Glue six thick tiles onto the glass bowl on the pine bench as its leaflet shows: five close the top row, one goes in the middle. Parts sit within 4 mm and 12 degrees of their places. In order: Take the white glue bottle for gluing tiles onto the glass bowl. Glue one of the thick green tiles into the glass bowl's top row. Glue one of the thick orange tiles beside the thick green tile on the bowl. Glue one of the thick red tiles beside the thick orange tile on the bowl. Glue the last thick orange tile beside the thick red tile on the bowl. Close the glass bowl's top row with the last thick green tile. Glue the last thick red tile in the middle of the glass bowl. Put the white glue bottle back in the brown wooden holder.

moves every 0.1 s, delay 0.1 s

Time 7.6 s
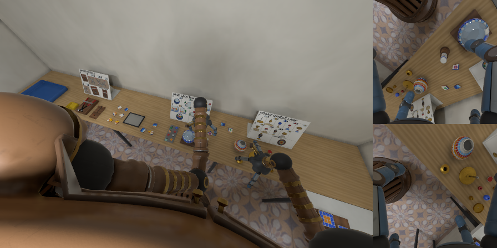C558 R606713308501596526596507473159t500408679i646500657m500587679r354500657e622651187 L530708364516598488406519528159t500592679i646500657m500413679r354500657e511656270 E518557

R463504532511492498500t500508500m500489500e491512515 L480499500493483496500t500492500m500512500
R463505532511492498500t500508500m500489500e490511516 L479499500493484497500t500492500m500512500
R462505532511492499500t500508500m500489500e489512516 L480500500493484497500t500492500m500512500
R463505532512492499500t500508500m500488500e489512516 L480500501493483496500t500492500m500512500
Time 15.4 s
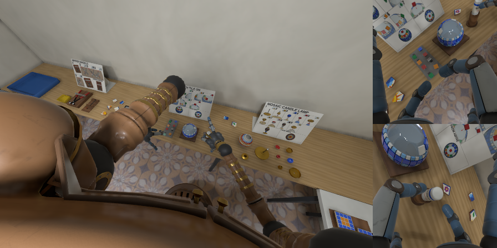C558 R548728367485567573598500520056t500462679i644500659m500537679r356500660e595672218 L447709366555567550583463457029t500525663i644500659m500476663r356500660e485599360 E518557

R498507507 L500499498
hold
R501500500
hold
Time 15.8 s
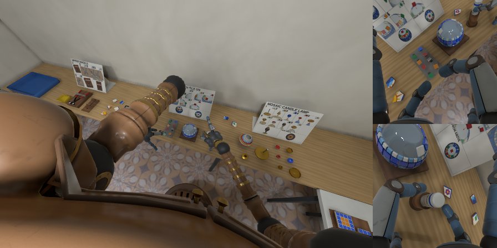C558 R546732371485567573598500520056t500462679i644500659m500537679r356500660e591673221 L447709365555567550583463457029t500525663i644500659m500476663r356500660e485599359 E518557

Rt500502500i502500498m500498500r498500498
Rt500505500m500495500
hold
Rt500505500m500495500
Rt500505500m500495500 L500499499
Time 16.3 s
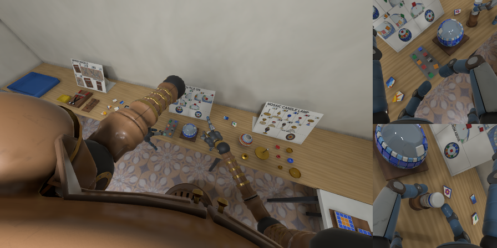C558 R547732371485567573598500520048t500466679i643500660m500534679r357500660e590673222 L447709366556567550583463457029t500525663i644500659m500476663r356500660e485599359 E518557

Rt500505500m500495500
Rt500505500m500495500
Rt500505500m500495500
Rt500505500m500495500
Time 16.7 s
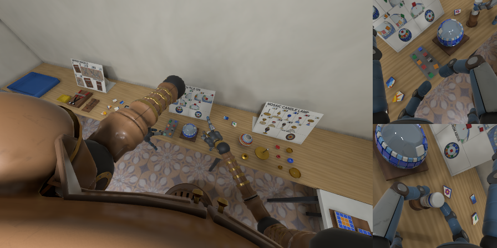C558 R547732371485567573598500520036t500472679i643500660m500528679r357500660e590673222 L447709366556567550583463457029t500525663i644500659m500476663r356500660e485599360 E518557

Rt500505500m500495500
Rt500505500m500495500
Rt500501499m500496498
Rt500505497i501500499m500491495r499500499
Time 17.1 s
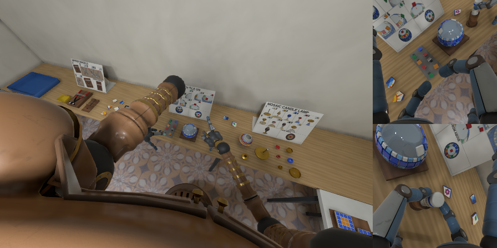C558 R547732371485567573598500520028t500477679i643500660m500525680r357500660e590673222 L447709366556567550583463457029t500525663i644500659m500476663r356500660e485599360 E518557

Rt500508495i496500503m500485492r504500503
Rt500510494i492500506m500485492r507500506
R500497498t500511495i492500506r508500506
R500494498t500510495i495500504r506500504
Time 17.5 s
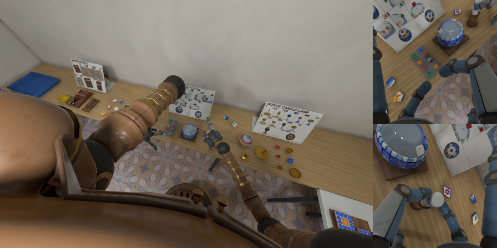C558 R547732371485567573598500520026t500477678i636500666m500523679r363500665e590673222 L447709366556567550583463457029t500525663i644500659m500476663r356500660e485599359 E518557

R500489499i499500501r505500503
R500482499r506500504
R500470499i499500500r507500504e503499501
R497462500r507500504e501499503
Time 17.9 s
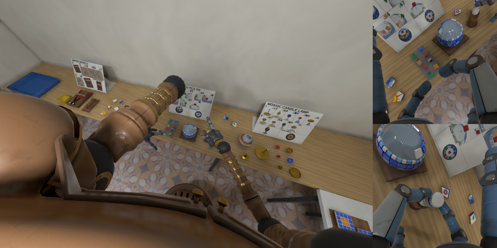C558 R547729371485567573598500520026t500478678i630500670m500523679r369500670e591673221 L447709366556567550583463457029t500525663i644500659m500476663r356500660e485599359 E518557

R481464503e483504508
R465470508i503500498r505500502e459510511
R454474511e448510515
R451477513r504500502
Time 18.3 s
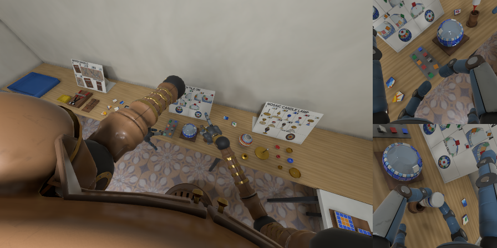C558 R541714372485567573598500520026t500478678i624500674m500523679r377500674e584675224 L447709366555567550583463457029t500525663i644500659m500476663r356500660e485599360 E518557

R450480512r505500502
R451483512
R451485512
R450487513
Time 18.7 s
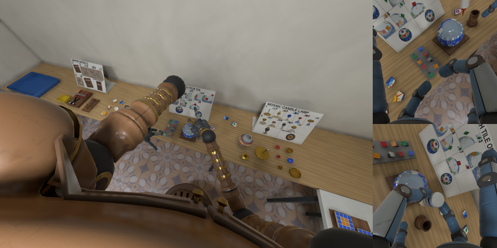C558 R520705378485567573598500520026t500478678i625500673m500523679r383500676e563677231 L447709366556567550583463457029t500525663i644500659m500476663r356500660e486599359 E518557

R450492514
R453499513e454492515
R470512510e470494509
R489521505e489498504
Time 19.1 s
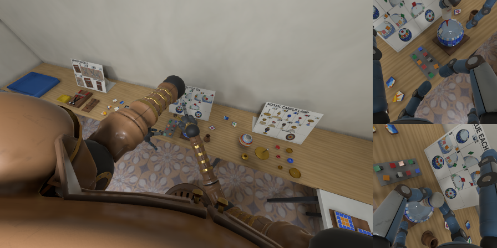C558 R496702386485567572598500520026t500478678i626500673m500523679r384500677e542674238 L447709366555567550583463457029t500525663i644500659m500476663r356500660e486599359 E518557

R501516502e499500501
hold
R502500498
hold
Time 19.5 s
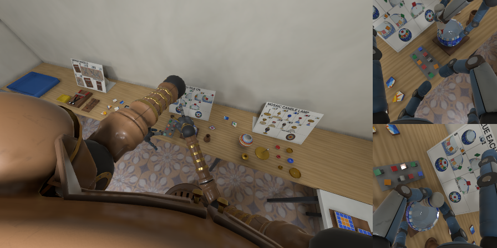C558 R493708388485567573598500520026t500478678i626500673m500523679r384500677e540674239 L448709365556567550583463457029t500525663i644500659m500476663r356500660e486599359 E518557

R501500498
R506505497
R511509497501499500500
R511508497
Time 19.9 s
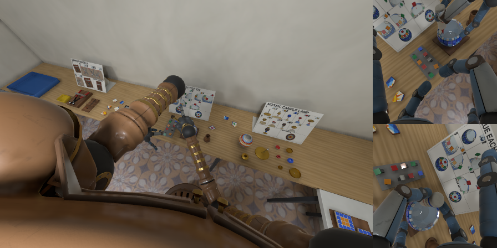C558 R493708387485567573598500520026t500478678i626500673m500523679r384500677e541674239 L448709365556567550583463457029t500525663i644500659m500476663r356500660e486599359 E518557

R507505497
hold
hold
R498497499
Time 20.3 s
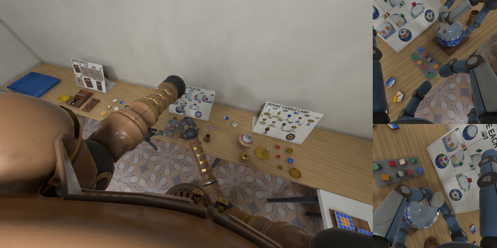C558 R496711387484566573598500521026t500478678i626500673m500523679r384500677e544675238 L447709366556567550583463457029t500525663i644500659m500476663r356500660e486599359 E518557

R497496498
R499495491
R501496484
R506498483
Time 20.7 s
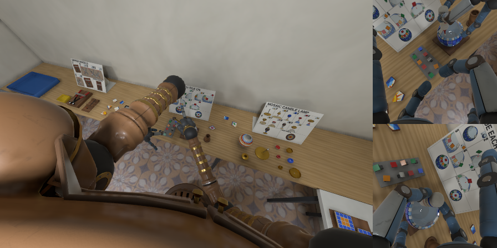C558 R496710385485567573598500521026t500478678i626500673m500523679r384500677e545675237 L448709365556567550583463457029t500525663i644500659m500476663r356500660e486599359 E518557

R508501485
R507503491
R505503498
hold
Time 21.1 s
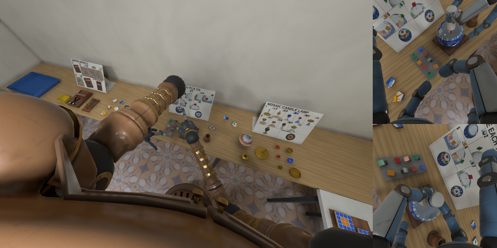C558 R498711380484566573598500521026t500478678i626500673m500523679r384500677e552676234 L447709366556567550583463457029t500525663i644500659m500476663r356500660e486599360 E518557

hold
R499498497
R499496495
R504495491
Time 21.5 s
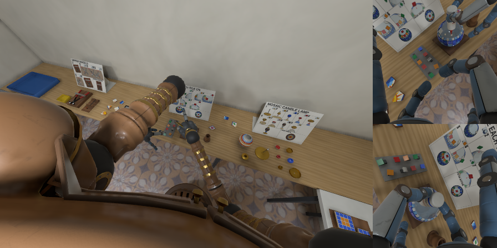C558 R498711380484567573598500521026t500478678i626500673m500523679r384500677e552676234 L447709366556567550583463457029t500525663i644500659m500476663r356500660e486599359 E518557

R510496488
R514499489
R515501492
R510503497
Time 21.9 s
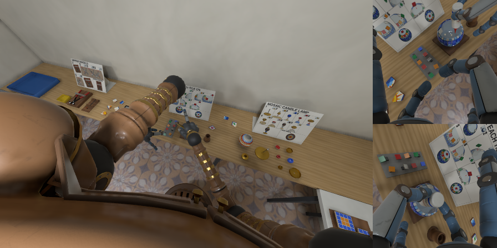C558 R501710377485566573598500521026t500478678i626500673m500523679r384500677e558677232 L448709366556567550583463457029t500525663i644500659m500476663r356500660e486599359 E518557

R504503501
hold
hold
R500497497
